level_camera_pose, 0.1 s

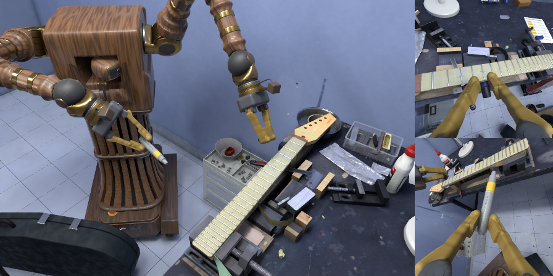R -162 560 614, 79 60 -15, -58 64 -50, 14. L 163 573 647, 34 70 -63, -62 -34 -71, 14. Camera 731, 0 67 75, 100 -1 0
R460640403579560485442564450014 L541643412534570437438466429014

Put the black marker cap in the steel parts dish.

R459640403579560485442564450000 L554644423549567444440479423000
